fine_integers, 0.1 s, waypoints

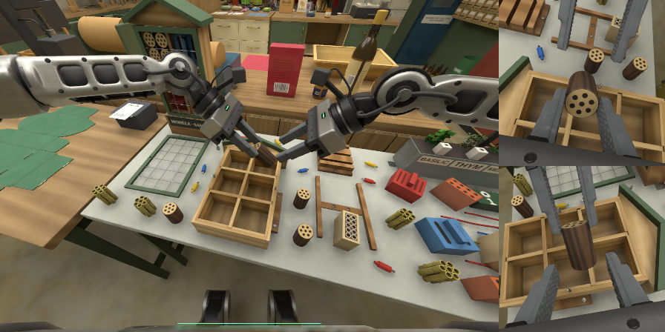R 403 -80 183, 17 69 -71, 97 -23 0, 52. L 418 -12 174, -16 -69 -71, -97 24 0, 35. Base. Head 0 49. Camera 118 0 443, 66 0 -75, 0 -100 0
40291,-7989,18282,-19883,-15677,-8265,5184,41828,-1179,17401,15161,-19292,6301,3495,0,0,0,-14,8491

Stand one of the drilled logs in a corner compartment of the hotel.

39617,-8910,17209,-19925,-15719,-8240,5184,43082,-840,17171,15598,-19736,5872,2707,-24,-1,-1,-14,8474
